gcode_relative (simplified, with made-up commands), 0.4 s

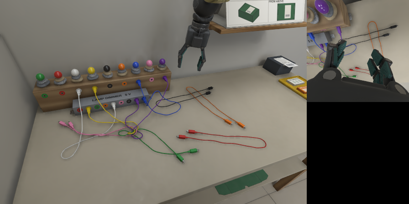R 681 -658 1003, 5 3 -100, -84 -54 -6, 72. Base. Camera 371 -55 1351, 48 -58 -66, -75 -66 4

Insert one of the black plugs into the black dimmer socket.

G91 G1 X-67.3 Y-22.5 Z-52.3 A2.6 B-4.8 C-26.3 S71.7
